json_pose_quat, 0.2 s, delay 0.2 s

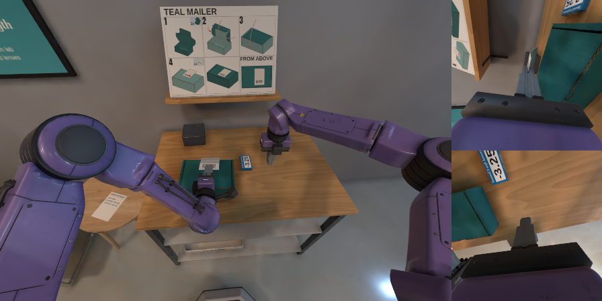R 555 -215 166, 0 0 -100, -9 -100 0, 0. L 542 22 155, 98 -8 -18, -18 1 -98, 0. Base. Head -5 45. Camera 131 -7 664, 70 -6 -71, -8 -100 0
{"right": {"position": [0.555, -0.215, 0.166], "rotation": [0.001, 0.999, -0.044, 0.001], "gripper": 0.000}, "left": {"position": [0.542, 0.022, 0.155], "rotation": [0.433, -0.522, 0.565, -0.470], "gripper": 0.000}, "base": [0.000, 0.000, 0.000], "head": [-0.083, 0.789]}

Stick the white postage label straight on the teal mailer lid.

{"left": {"position": [0.531, 0.019, 0.153], "rotation": [0.436, -0.519, 0.564, -0.472]}, "head": [-0.080, 0.789]}
